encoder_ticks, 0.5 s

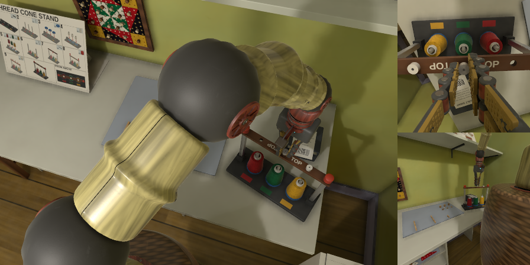R joints 54 16 39 85 0 40 -10, 365 -462 1080, 0 0 -100, 70 72 0, 14. Torso joints 409. Base. Camera -16 -197 1931, 49 -2 -87, -13 -99 -4
2665,2225,2497,3013,2049,2503,1935,14,409,0,0,2048

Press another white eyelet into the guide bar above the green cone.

2664,2229,2500,3013,2049,2496,1935,0,409,0,0,2048
